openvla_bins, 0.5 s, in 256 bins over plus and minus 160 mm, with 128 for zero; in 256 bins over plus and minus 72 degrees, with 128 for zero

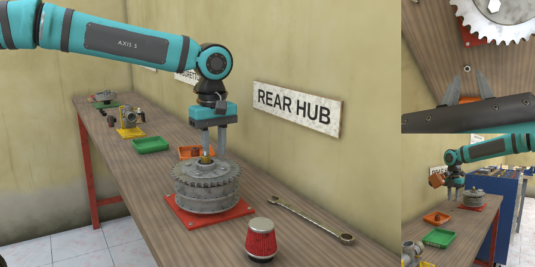R 33 46 900, 3 95 30, -91 15 -38, 32. Camera 385, -3 -95 -30

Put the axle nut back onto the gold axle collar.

129 137 132 128 128 128 74
